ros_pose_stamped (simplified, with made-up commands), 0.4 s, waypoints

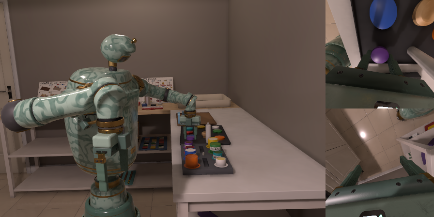R 341 -563 193, 1 0 -100, -1 100 0, 110. L 376 306 38, 0 0 -100, 100 -2 0, 47. Base. Camera 655 -1161 490, -28 94 -19, 96 28 -4
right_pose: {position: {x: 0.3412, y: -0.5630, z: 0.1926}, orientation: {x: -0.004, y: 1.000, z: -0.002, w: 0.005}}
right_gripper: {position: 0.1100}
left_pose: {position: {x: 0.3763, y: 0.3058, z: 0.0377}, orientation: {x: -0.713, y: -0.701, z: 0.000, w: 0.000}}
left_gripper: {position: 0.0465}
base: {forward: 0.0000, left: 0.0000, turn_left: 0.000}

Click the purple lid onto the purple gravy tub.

right_pose: {position: {x: 0.3413, y: -0.5631, z: 0.1924}, orientation: {x: -0.004, y: 1.000, z: -0.003, w: 0.005}}
left_pose: {position: {x: 0.3768, y: 0.3051, z: 0.0552}, orientation: {x: -0.713, y: -0.701, z: 0.000, w: 0.001}}
left_gripper: {position: 0.0367}
base: {forward: 0.0000, left: -0.0001, turn_left: 0.000}
